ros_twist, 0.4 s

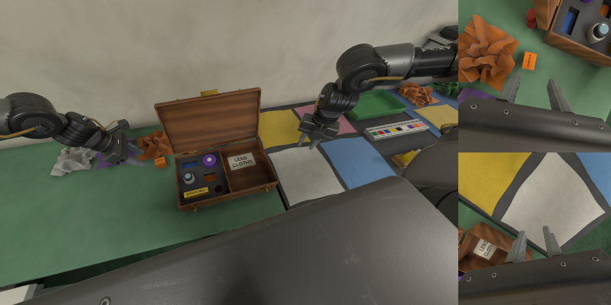R 374 -409 146, 0 0 -100, -67 -75 0, 32. L 522 213 115, 3 -40 -92, -99 -10 1, 50. Base. Camera 119 -21 613, 54 -17 -83, -29 -96 0

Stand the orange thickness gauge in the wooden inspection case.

right_twist: {linear: {x: 0.000, y: 0.000, z: 0.000}, angular: {x: 0.00, y: 0.00, z: 0.00}}
right_gripper: {position: 0.032}
left_twist: {linear: {x: 0.038, y: -0.054, z: -0.096}, angular: {x: -0.02, y: -0.01, z: -0.02}}
left_gripper: {position: 0.050}
cmd_vel: {linear: {x: 0.000, y: 0.000}, angular: {z: 0.000}}
